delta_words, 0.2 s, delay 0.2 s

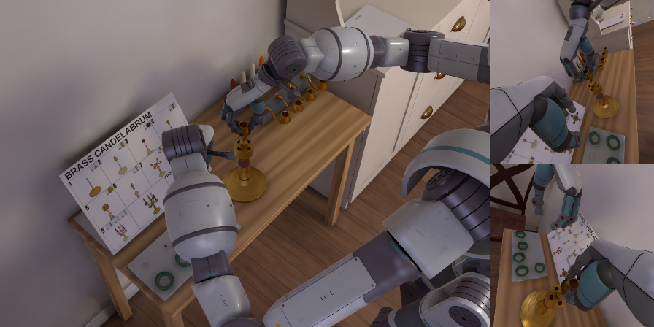R -11 1211 1063, 0 100 -1, -99 0 -14, 18, tips 20 37 153, 30 77 154, 5 74 154. L -112 1176 900, 1 100 0, -2 0 -100, 44, tips 21 -26 153, 30 -90 154, 6 -90 154. Base. Camera 1485, 0 79 61, 100 1 0

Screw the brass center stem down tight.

R left 1 down 1 away 1 tipaway 0 close 15t510524492i499485495m501493497 L left 1 away 1 open 1t500500500 B500500500
